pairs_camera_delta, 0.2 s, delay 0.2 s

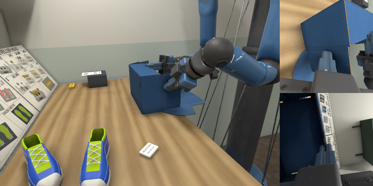R 40 -118 746, -87 16 -47, 2 -94 -34, 3. L 107 -23 613, -43 37 82, 14 -87 47, 0. Base. Camera 322, -3 -93 -35

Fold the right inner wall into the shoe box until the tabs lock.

R: position x=-1 y=+1 z=+0 rotation rx=+0.1 ry=+0.1 rz=+0.2 grip=-3 | L: position x=+20 y=+9 z=-6 rotation rx=-13.9 ry=-11.3 rz=+13.0 grip=+40 | base forward=+0 left=+0 turn_left=+0.0
